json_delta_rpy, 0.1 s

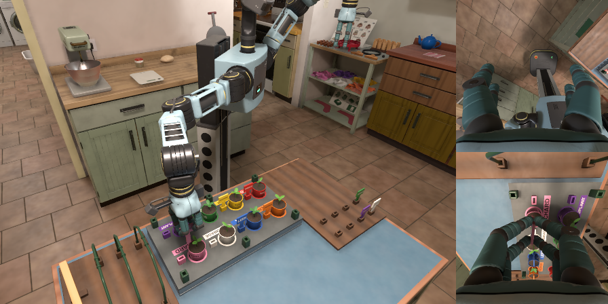R 147 -760 175, 1 1 -100, -82 58 0, 0, tips 19 -5 131, 19 10 131, -19 7 131, -19 -8 130. L 415 186 464, 0 0 -100, 0 -100 0, 112, tips 19 66 131, 19 -66 131, -19 -66 131, -19 66 131. Base. Camera 422 -1180 753, -30 77 -57, 93 37 1

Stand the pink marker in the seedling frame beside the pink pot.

{"right": {"position": {"x": -1.2, "y": -1.6, "z": -10.5}, "thumb": {"thumb_x": 0.1, "thumb_y": -0.8, "thumb_z": 1.0}, "index": {"index_x": 0.0, "index_y": -0.9, "index_z": -1.5}}}
